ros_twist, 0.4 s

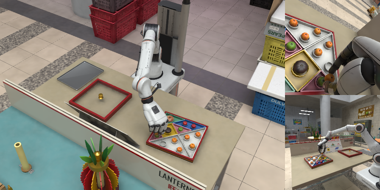R 630 404 74, -1 -2 -100, 31 95 -3, 11, tips 22 43 176, 22 86 178, 9 64 89, -15 61 79, -31 59 72. Base. Camera 1650 963 1348, -63 -41 -66, -56 83 2

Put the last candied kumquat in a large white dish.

twist: {linear: {x: 0.039, y: 0.122, z: -0.009}, angular: {x: 0.00, y: 0.01, z: 0.23}}
gripper: {position: 0.000}
thumb: {thumb_x: 0.000, thumb_y: 0.000, thumb_z: 0.000}
index: {index_x: 0.000, index_y: 0.000, index_z: 0.000}
middle: {middle_x: 0.000, middle_y: 0.000, middle_z: 0.000}
ring: {ring_x: 0.000, ring_y: 0.000, ring_z: 0.000}
little: {little_x: 0.000, little_y: 0.000, little_z: 0.000}
cmd_vel: {linear: {x: 0.000, y: 0.000}, angular: {z: 0.000}}
